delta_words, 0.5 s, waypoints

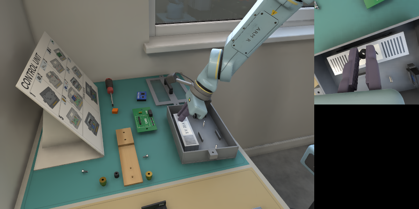R 80 411 546, -50 87 -1, 0 1 100, 12. Base. Camera 495, 0 57 82, 100 -1 0

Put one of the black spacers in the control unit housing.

R right 84 down 15 away 40 tipaway 0 close 2
